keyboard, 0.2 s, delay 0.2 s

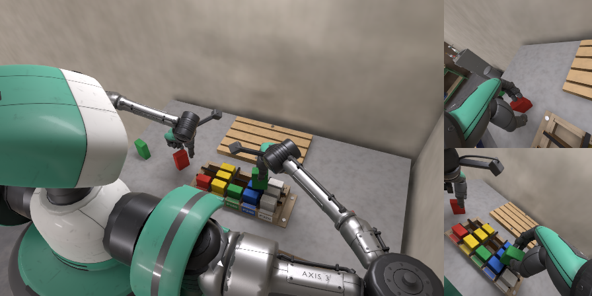R 50 719 566, -20 98 2, 18 1 98, 21, tips 15 28 124, 24 63 125, 7 64 125, -10 41 57, -21 41 52. L -181 781 724, 2 100 0, 52 -1 -85, 37, tips 15 -21 124, 24 -73 126, 6 -73 126, -10 -40 66, -22 -39 60. Base. Camera 882, -6 73 68, 100 8 0

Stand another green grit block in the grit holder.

R> a14 f5 w8 e3 x15 ring 0 2 0 little -1 2 -2 L> a4 f1 w1 q1 x1
